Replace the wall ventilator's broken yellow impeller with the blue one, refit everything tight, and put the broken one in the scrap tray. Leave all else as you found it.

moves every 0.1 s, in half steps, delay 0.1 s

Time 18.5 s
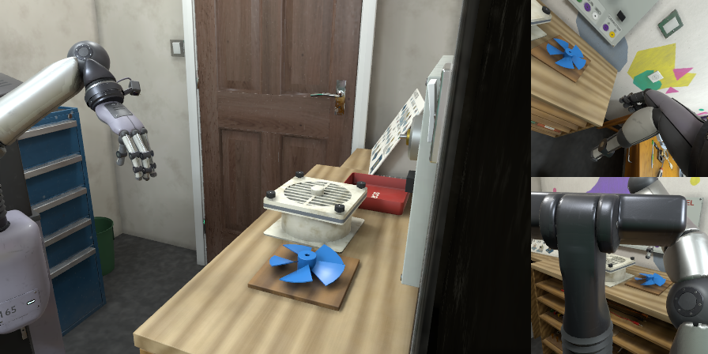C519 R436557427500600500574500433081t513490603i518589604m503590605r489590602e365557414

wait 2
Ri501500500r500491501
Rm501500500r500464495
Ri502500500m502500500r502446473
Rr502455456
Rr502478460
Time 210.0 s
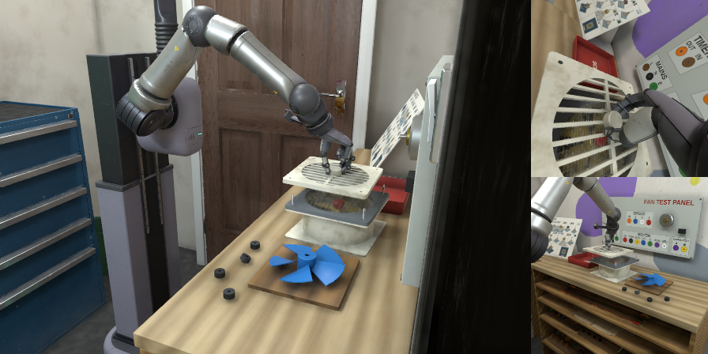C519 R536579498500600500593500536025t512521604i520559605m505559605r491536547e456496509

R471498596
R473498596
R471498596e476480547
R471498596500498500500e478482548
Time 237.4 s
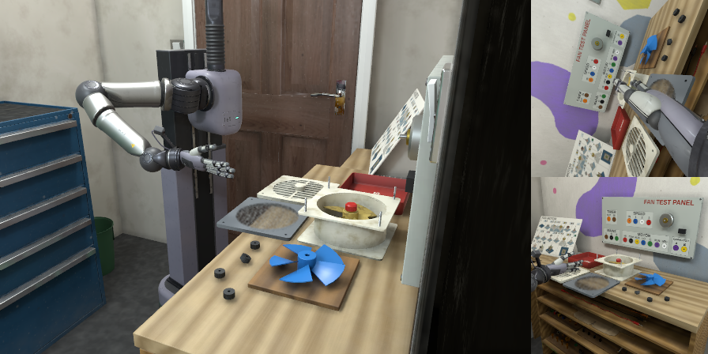C519 R467572524584466542552528419040t557574573i529623578m504630585r481624578e366546562

R568494500421502501500
R574506502420506503500
R579514501421508507500
R580518504422508513500
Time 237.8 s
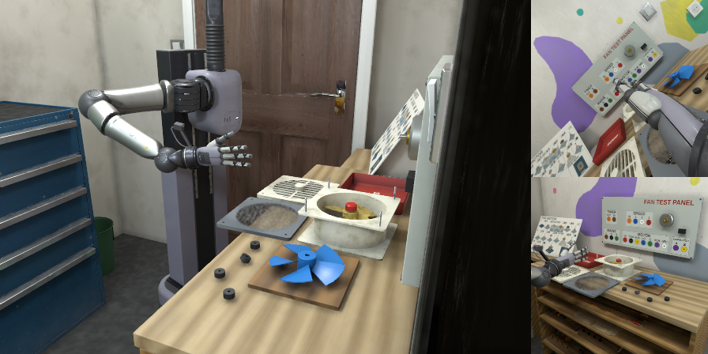C519 R480573524586491551549487414040t557574573i529623578m504630585r481624578e372552553

R580520504424508520500
R579518505427506530500
R578514505432504537500
R573508506438502543500
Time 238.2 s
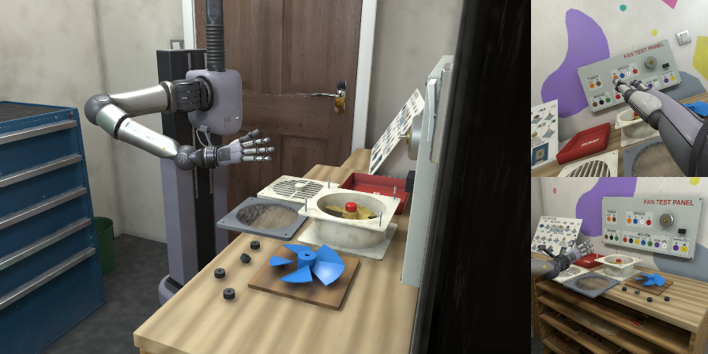C519 R494578524586527544551459425040t557574573i529623578m504630585r481624578e380553545

R567504506445498547500
R559500506451496551500e540484468
R554498507454494552500e548468463
R553496511456486560500e564436458
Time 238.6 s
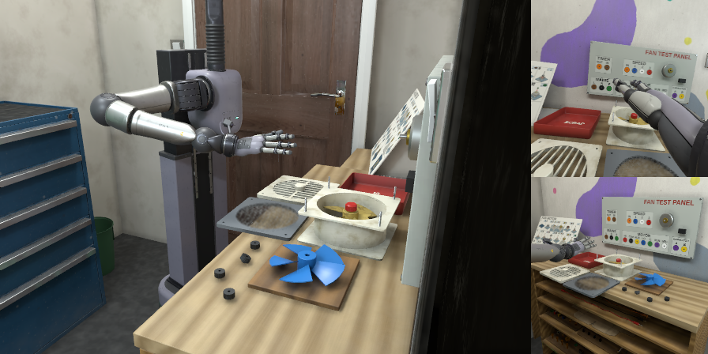C519 R505579524572562531565454439040t557574573i529623578m504630585r481624578e387550539

R556494509455480564500e585392457
R550492506459478565500e625300485
R547490503456476569500e654264522
R542476491449478577500e669258557
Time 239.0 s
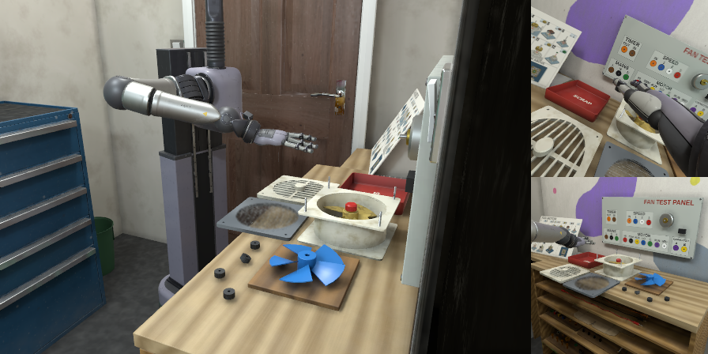C519 R514581529542587525586470460040t557574573i529623578m504630585r481624578e405529532

R536470483448480577500e663304579
R530476496461482558500e630378576
R524490505477484537500e597428560
R514496502488492520500e569450550
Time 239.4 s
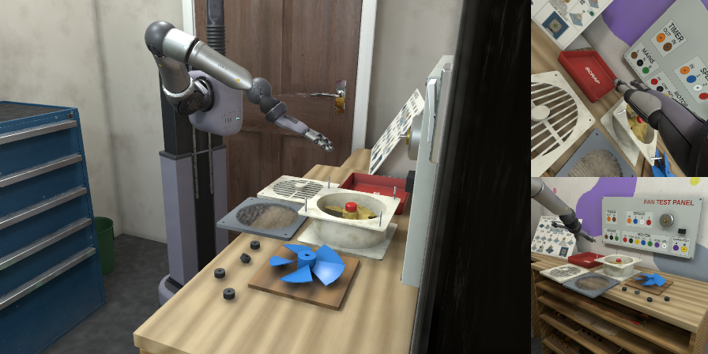C519 R518578525504600502597497475040t557574573i529623578m504630585r481624578e429501545

R507498504493496509500e545464540
Re527476528
Re519484522
Re516488519
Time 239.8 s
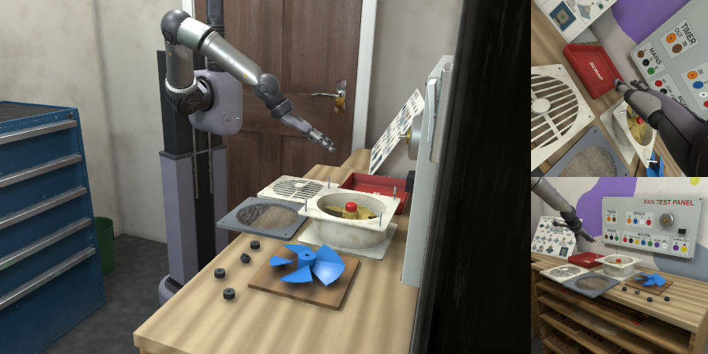C519 R519578526500600499597500477040t557574573i529623578m504630585r481624578e436496551

Re514490516
Re513492514
R501498502e511492513
Re511494513
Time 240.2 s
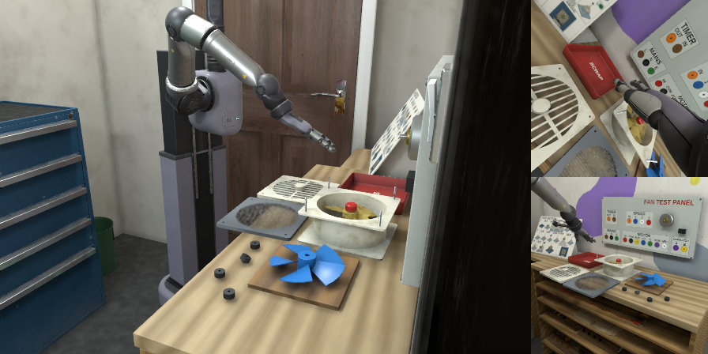C519 R519578526500600500597500477040t557574573i529623578m504630585r481624578e438494553

Re511494513
Re511494511
Re511494511
Re509494511
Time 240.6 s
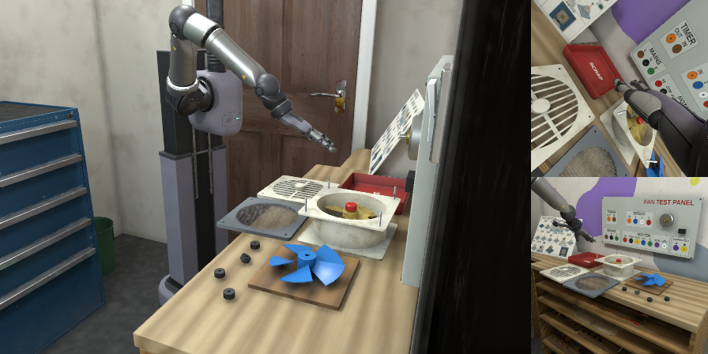C519 R519578526500600500597500476040t557574573i529623578m504630585r481624578e440493556

Re509496511
Re509496511
Re509494511
Re510494509
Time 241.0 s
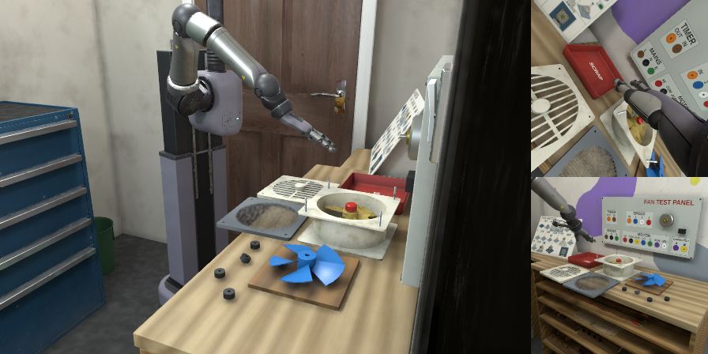C519 R519578526500600500597500476040t557574573i529623578m504630585r481624578e442492558

Re510494509
Re510496509
Re509496511
Re509496511
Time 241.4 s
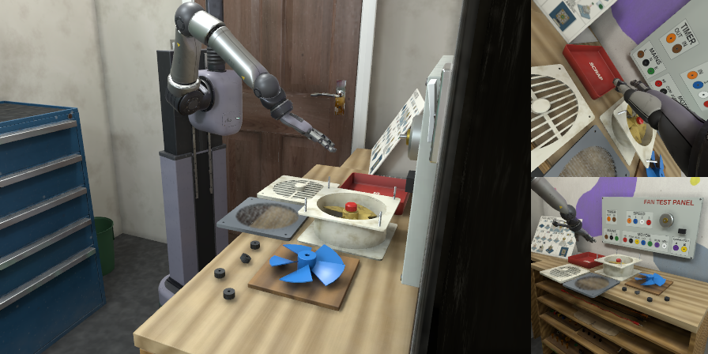C519 R519578526500600500597500477040t557574573i529623578m504630585r481624578e444491559

Re509496511
Re509496511
Re511496511
Re511496511
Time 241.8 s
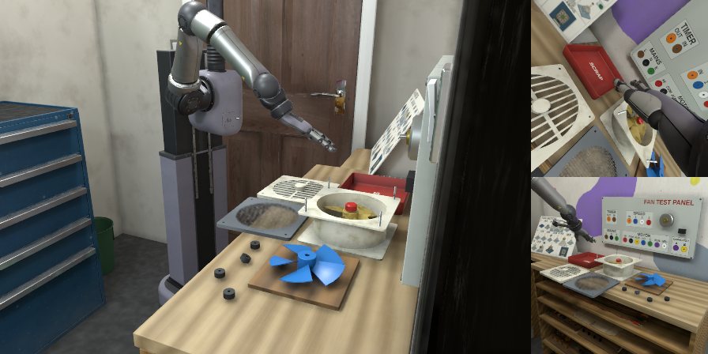C519 R519578526500600500597500477040t557574573i529623578m504630585r481624578e445491561

Re511498511
Re511498513
Re513498514
Re515498514
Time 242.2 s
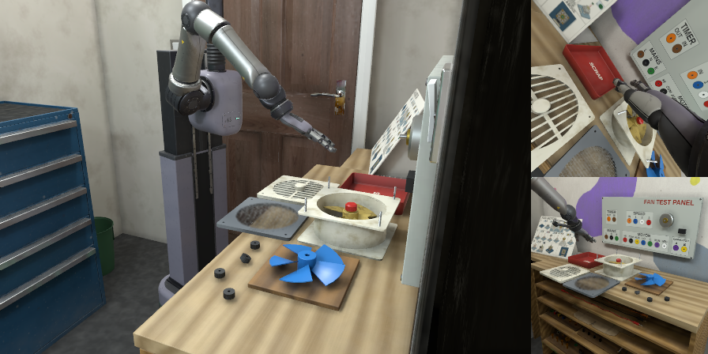C519 R519578526500600499597500477040t557574573i529623578m504630585r481624578e447490564

Re516498517
Re518498517
Re519498520
Re523498521
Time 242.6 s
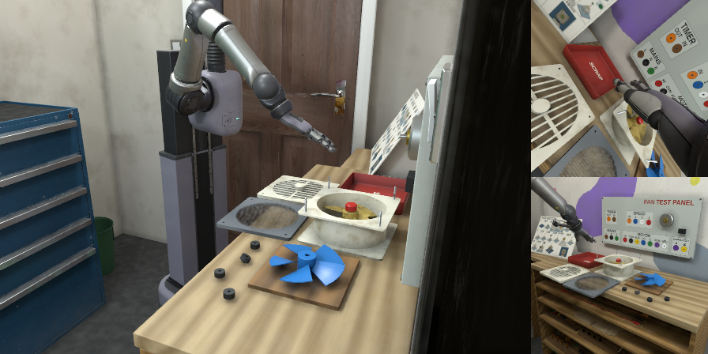C519 R519578526500600500597500477040t557574573i529623578m504630585r481624578e450490567

Re588506587
Re624524620
hold
hold
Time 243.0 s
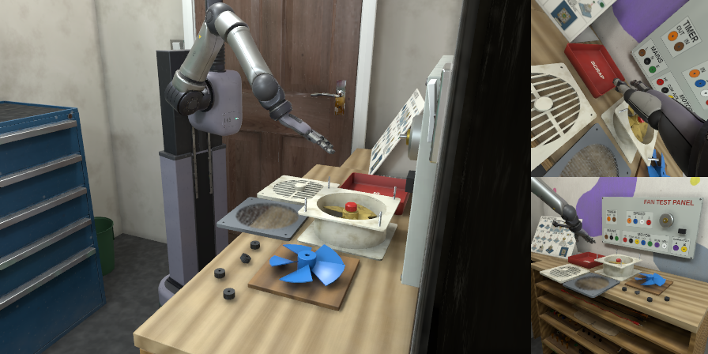C519 R519578526499600499597501477040t557574573i529623578m504630585r481624578e466492582

hold
hold
Ri500500501
Rt504492505i499496505m500500499r500499502
